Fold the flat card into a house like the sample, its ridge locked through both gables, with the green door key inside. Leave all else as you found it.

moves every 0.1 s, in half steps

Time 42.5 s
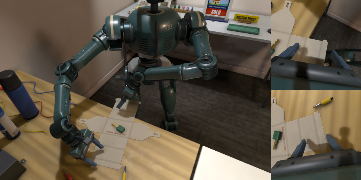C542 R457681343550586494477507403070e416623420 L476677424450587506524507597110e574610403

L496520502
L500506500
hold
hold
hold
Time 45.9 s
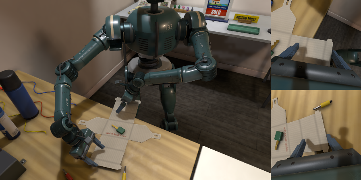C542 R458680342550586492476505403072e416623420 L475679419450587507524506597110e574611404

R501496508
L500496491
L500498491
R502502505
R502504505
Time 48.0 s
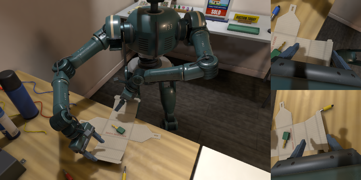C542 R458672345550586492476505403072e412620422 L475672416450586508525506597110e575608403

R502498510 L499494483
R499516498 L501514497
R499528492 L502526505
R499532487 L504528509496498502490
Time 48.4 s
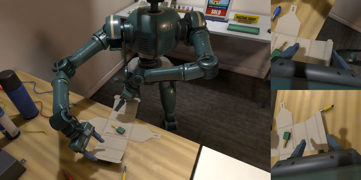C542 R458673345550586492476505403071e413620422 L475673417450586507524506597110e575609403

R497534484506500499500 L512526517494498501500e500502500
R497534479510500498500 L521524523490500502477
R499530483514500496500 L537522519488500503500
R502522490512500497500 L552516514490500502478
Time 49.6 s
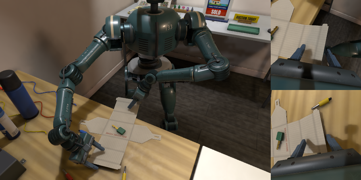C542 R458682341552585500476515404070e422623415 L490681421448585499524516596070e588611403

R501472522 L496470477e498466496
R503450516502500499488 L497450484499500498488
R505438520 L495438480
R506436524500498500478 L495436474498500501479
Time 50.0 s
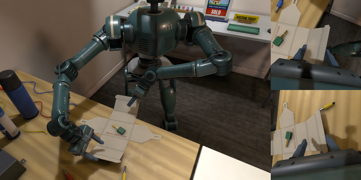C542 R458672345552585500476515404059e416620419 L489671417449586499524515596058e588602403

R509438529 L492436467
R509442535500500500481 L490440463500498500481
R509448540 L489448461
R510456542502500499480 L489456457500500500481
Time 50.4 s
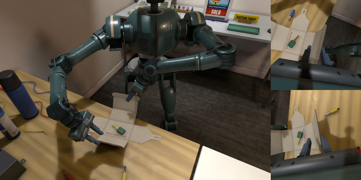C542 R460659353552586500476515404031e409616424 L487658410448586499523516596031e589595403

R511464543 L489464457
R512472541502498499477 L489472457498500501478
R509482535 L490482463
R507490530504500500500 L492490468496500502500
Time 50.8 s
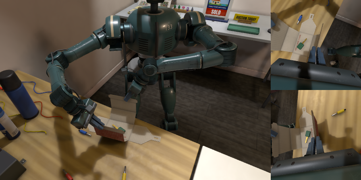C542 R463653362552585501476515404003e404613430 L485652401448585499524516596003e588593403

R507496530508500499500 L493496470494500501500
R505500531510498498500 L494500468490498502500
R505504531518496496500 L496502467482496504500
R503506531525496493500 L497504469476496506500
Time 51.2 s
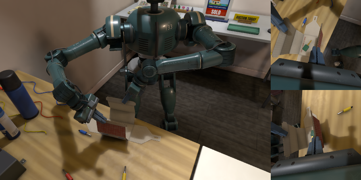C542 R465651368554584506475523406002e403613432 L483650395446584493525524594002e587593403

R504508533530496493500 L497508469470496507500e501482502
R502510534532496492500 L500510470468494508500
R502514534530496493500 L501512473468494508500
R500518530526496495500 L502514475470494507500
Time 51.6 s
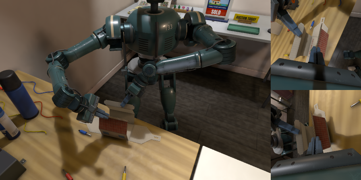C542 R467652375559577524478544413002e404615430 L481651390441576475523546586002e587591403

R499518527519496498500 L504514479477494504500
R496516521513496499500 L503514483484496503500
R495512513 L506510489
L507506492497494499500
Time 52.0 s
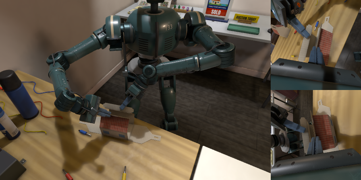C542 R468654379561573531479552418002e404616431 L481653387438571466521557579002e587594403

hold
hold
L507500490499496498515
L507496486500496500529
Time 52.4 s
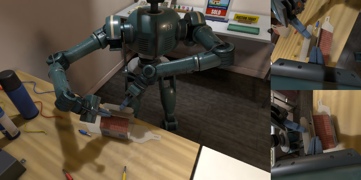C542 R468655379560573531479553418002e404616431 L481653386439571464521558579006e587594403

L502492486503498501500
L499492487505500502530
L496492486509502500500
L496494486513502501526e496482502
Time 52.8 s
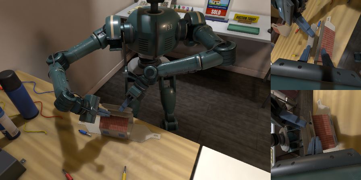C542 R467655379560573532480553417002e404616431 L481651383438572468520554581042e588592403

L496494486515502500500
L496494486517502499517
L496498486522502499500
L496502486525502497500
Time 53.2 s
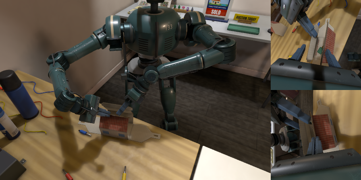C542 R467655379560573532480553417002e404616431 L480650380438576479522542588068e587591403

L498506490529502496500
L498508495531500497496
L499510498532500494500
R497504499500500500512 L500510500530500493491
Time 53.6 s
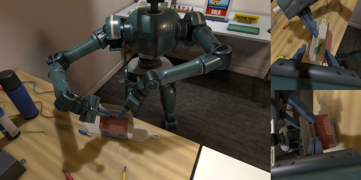C542 R467655379560573532480553417002e404616431 L480651379440580495523523595064e584597402

L501508502528500494500
R497502497 L501508502525500493492
R490488493 L500506500517500494500
R478474490 L498502501508500499496
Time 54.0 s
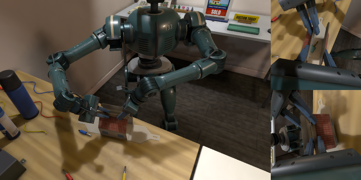C542 R466654379560573532480553417014e404615431 L480653379444582513524501597048e579601402

R455470498492500501500
R435478507485500505540 L500500500500500500494
R428498519478500505500
R428518530476500506500 L500500500500500500490
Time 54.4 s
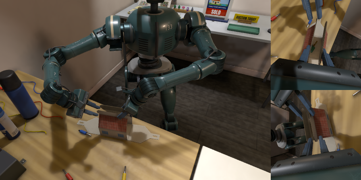C542 R453650380558578524478543412027e399611438 L480653379444582514524500597038e579602402

R430532536475500507500
R432538535475500507500 L500500500500500500490
R436544533475500507500 L500500500500500500490
R443552530474500505500 L500498500500500500490
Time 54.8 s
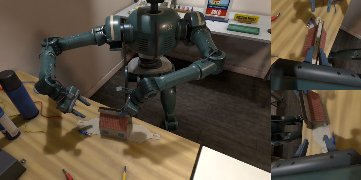C542 R438658388554584508476524406054e391605456 L480653379444582514524500597019e579602402

R452564524474500505500 L500498500500500500491
R462574517475500507500 L500500500500500500495
R472580510478500505500 L500500500500500500495
R479578507483500506500 L500502500
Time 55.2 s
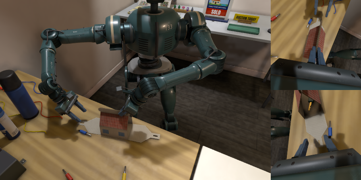C542 R429674392550586492476505403054e390600466 L480652379444582514524500597004e579602402

R485558507490500502500 L500508500
R492536506496500502500 L500514500
R496516502 L500516500500500500490
L500518500499500498500
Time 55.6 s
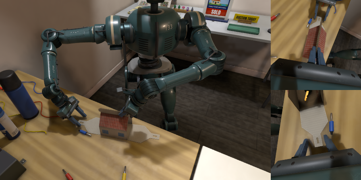C542 R427682393549587488476500403054e390600466 L480654379443581514524500597004e579603402

hold
hold
hold
R497502499500500500494
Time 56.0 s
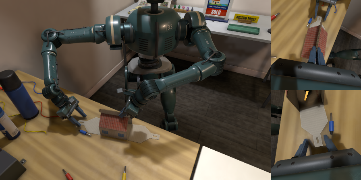C542 R427682393548587488476500403054e390601466 L480655379443581514524500597004e579603402

R495506498
R493508499
R493508499
R496510500
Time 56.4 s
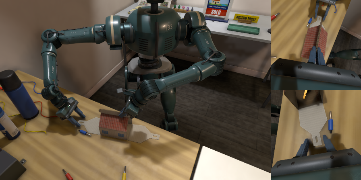C542 R426684393548587488476500403048e390601465 L480655379443581514524500597004e579603402

R497512499
R500500500 L500500500500500500500
hold
hold
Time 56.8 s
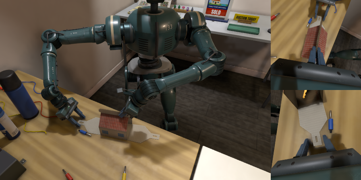C542 R426684393549587488476500403047e390601465 L480655379443581514524500597004e580603402

hold
hold
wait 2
R499500498500500500476
hold
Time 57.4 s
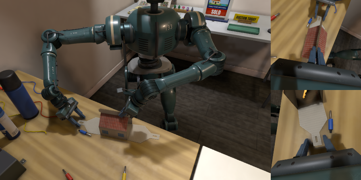C542 R426684393548587488476500403045e390601465 L480654379443581514524500597004e580603402

hold
R500500500
hold
hold
R500500500500500500495
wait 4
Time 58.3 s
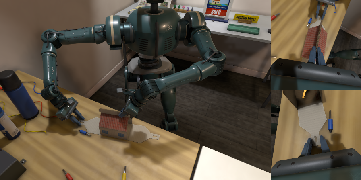C542 R426684393548587488476500403027e390601465 L480654379443581514524500597004e579603402

R498492501
R498480501502502499500
R502466499
R505456498
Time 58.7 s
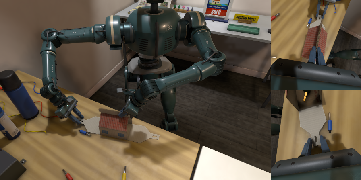C542 R426680393548587488475500403027e390600466 L480654379443581514524500597004e580603402

R514444496 L501504497
R522438495
R532434492
R540434491 L501506497
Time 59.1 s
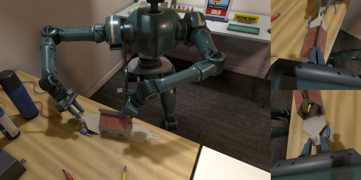C542 R429669392548587488475500403028e390597469 L480654379443581514524500597004e580603402

R547442488
R553450485 L501506497
R555458486 L501506497
R555466486 L501506497
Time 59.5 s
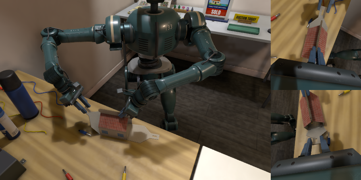C542 R442655389548587488475500403028e390599466 L480655379443581514524500597004e579604402

R551476486
R545484489499498498500
R535490491
R524494494
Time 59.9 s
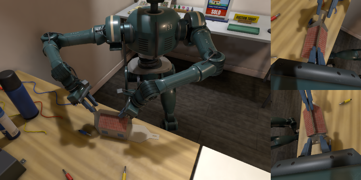C542 R451651386549587488475500403027e391603460 L480655379443581514524500597004e579604402

R512498497
R504500498
hold
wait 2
R504500498 L501502497
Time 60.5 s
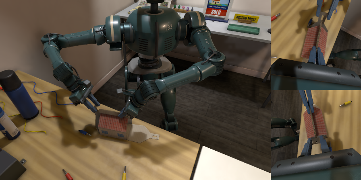C542 R453651386549586488476500403027e391604459 L480655379443581514524500597004e579604402

R508500499 L501500497
R512498497 L500500500
R512498497
R510500498
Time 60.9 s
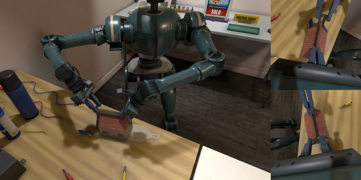C542 R455651385549586488476500403027e391605457 L480654379443581514524500597004e579603402

R508500499
R508500499
R508500499
R508500499
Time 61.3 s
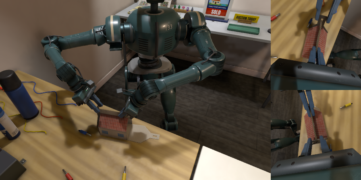C542 R457651385549586488476500403027e392605456 L480654379443581514524500597004e579603402

R507500497
R507500497
R505500498
R506500499
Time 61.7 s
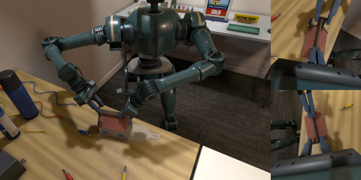C542 R458651384549586488476500403027e392606455 L480654379443581514524500597004e579603402

R508500499
R508500499
R507502497
R507502497
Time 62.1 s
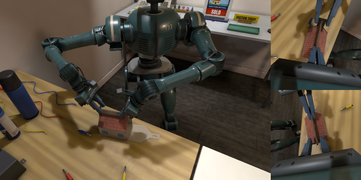C542 R460651384549586488476500403027e392607454 L480654379443581514524500597004e579603402

R500500500 L500500500
hold
hold
hold
hold
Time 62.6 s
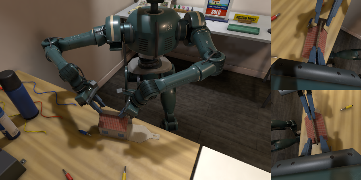C542 R460651384549586488476500403027e392607454 L480654379443581514524500597004e579603402

hold
L500500500500500500516
hold
hold
hold
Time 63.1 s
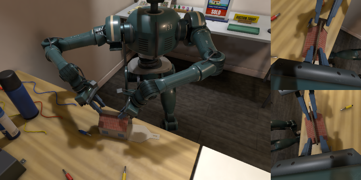C542 R460651384549586488476500403027e392607454 L480654379443581514524500597020e579603402

L500500500500500500531
L500498500
L500494500
L512492497
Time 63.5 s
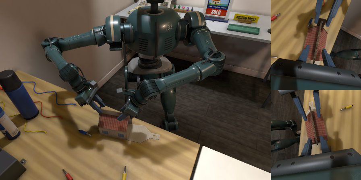C542 R460651384549586488476500403027e392607454 L480654379443581514524500597046e579603402

L532492492499500498500
L554496484
L572500481500500496500
L581510481500500496500
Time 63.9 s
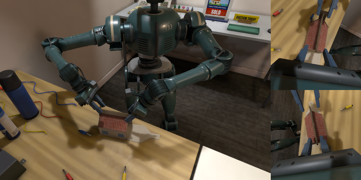C542 R460651384549586488476500403027e392607454 L491653376445582513524500597051e588602403

L583520480498500496500
L579532480500502496500
L575540482500502496500
L565552484499500494500
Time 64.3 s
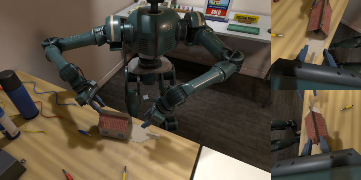C542 R460651384549586488476500403027e392607454 L506658372447584513524500597051e600605405

L553566487
L537576490498500496500
L525582493498500495500
L515566495
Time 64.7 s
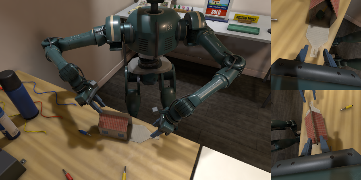C542 R460651384549586488476500403027e392607454 L518675369450586512524500597051e604612407

L509544500
L504522500499500498500
hold
hold
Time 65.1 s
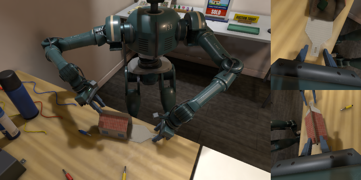C542 R460651384549586488476500403027e392607454 L519681369452587512524500597051e603615407

L500498500500500500497
L502502499
L504508498
L504510498
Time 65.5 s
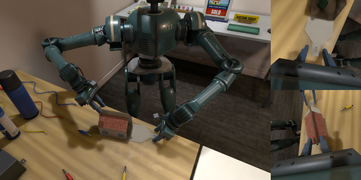C542 R460651384549586488476500403027e392607454 L519682369451587512525500597048e603616407

L502510499
L500512500
L500500500
hold
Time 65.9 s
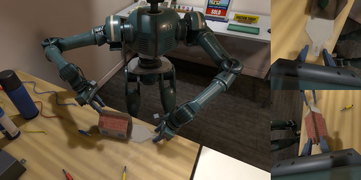C542 R460651384549586488476500403027e392607454 L520683368451587512525500597048e603616407

hold
hold
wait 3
L500500500500500500476
hold
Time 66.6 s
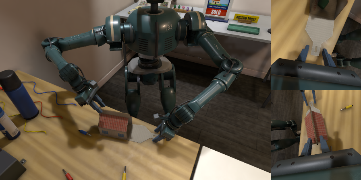C542 R460651384549586488476500403027e392607454 L520683368451587512524500597041e603616407

hold
hold
hold
L500500500500498500495
hold
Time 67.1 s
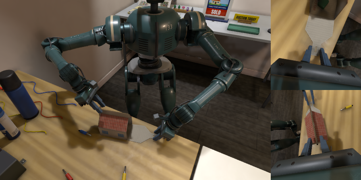C542 R460651384549586488476500403027e392607454 L520683368451587512524500597027e603616407

L500500500500500500500
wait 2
L501490502
L501478502
L496466502
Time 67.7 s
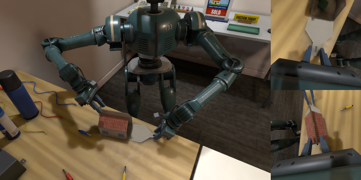C542 R460651384549586488476500403027e392607454 L520681369452587512524500597027e604615407

L492456501
L486444502
L478436505
L468434508
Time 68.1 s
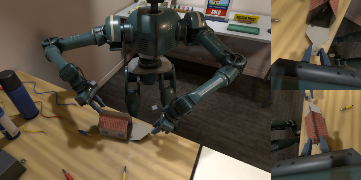C542 R460651384549586488476500403027e392607454 L517669369452587512524500597027e604609406

L458436510
L450442511
L447450513
L445458514
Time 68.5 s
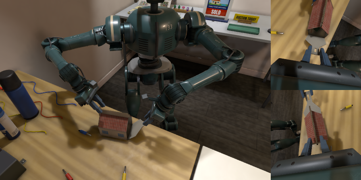C542 R460651384549586488475500403027e392607454 L506656372452587512524500597028e597602404

L445466514
L448476512
L455484511
L460490509501500502500
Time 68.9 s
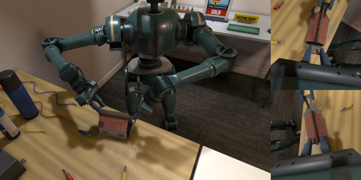C542 R460651384549586488476500403027e392607454 L495650375452587512524500597027e589599403

L467494508
L474496505
L478498505
L482498504
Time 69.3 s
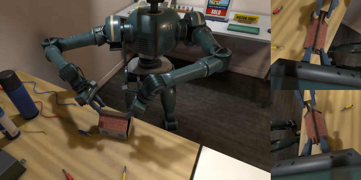C542 R460651384549586488475500403027e392607454 L489649376452587512524500597027e583599402

L484500503
L486500502
L488500503
L490500502
